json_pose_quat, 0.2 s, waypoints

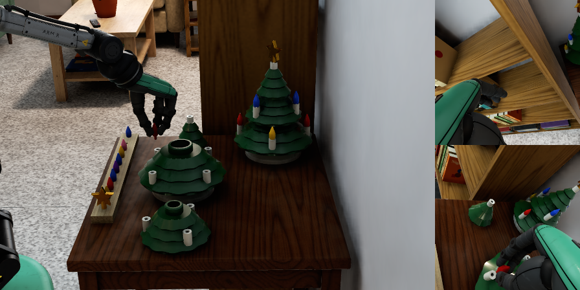R 456 -390 111, 1 0 -100, 94 35 1, 4, tips 16 37 124, 24 56 126, 6 55 125, -10 42 56, -22 42 51. L 490 -85 323, 0 0 -100, -100 0 0, 96, tips 15 12 123, 21 -106 124, 4 -106 125, -13 -107 122, -28 -104 102. Camera 169 -1526 605, 31 85 -42, 93 -36 -3
{"right": {"position": [0.456, -0.390, 0.111], "rotation": [0.005, 0.571, 0.821, 0.004], "gripper": 0.004, "thumb": [0.016, 0.037, 0.124], "index": [0.024, 0.056, 0.126], "middle": [0.006, 0.055, 0.125], "ring": [-0.010, 0.042, 0.056], "little": [-0.022, 0.042, 0.051]}, "left": {"position": [0.490, -0.085, 0.323], "rotation": [0.000, 0.707, -0.707, 0.000], "gripper": 0.096, "thumb": [0.015, 0.012, 0.123], "index": [0.021, -0.106, 0.124], "middle": [0.004, -0.106, 0.125], "ring": [-0.013, -0.107, 0.122], "little": [-0.028, -0.104, 0.102]}}

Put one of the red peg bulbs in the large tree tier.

{"right": {"position": [0.456, -0.392, 0.107], "rotation": [0.005, 0.571, 0.821, 0.002], "gripper": 0.000, "thumb": [0.017, 0.048, 0.121], "index": [0.022, 0.049, 0.124], "middle": [0.006, 0.050, 0.124], "ring": [-0.011, 0.042, 0.056]}, "left": {"position": [0.490, -0.084, 0.323]}}
